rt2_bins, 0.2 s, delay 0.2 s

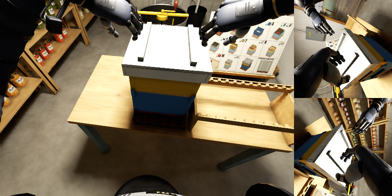R 493 -221 470, 50 -10 -86, 18 98 -1, 45, tips 15 17 124, 24 76 125, 6 76 125, -10 40 64, -22 40 58. L 539 52 469, 50 -11 -86, 19 98 -1, 43, tips 15 -18 124, 21 -76 126, 4 -76 126, -13 -77 121, -27 -78 110. Base. Camera 123 -2 702, 59 -2 -81, -3 -100 0

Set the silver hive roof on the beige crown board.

0 117 125 130 128 128 128 138 128 128 128 128 128 128 128 128 128 128 128 128 129 128 129 118 134 131 128 128 128 139 128 128 128 128 128 128 128 128 128 128 128 128 128 128 128 128 128 128
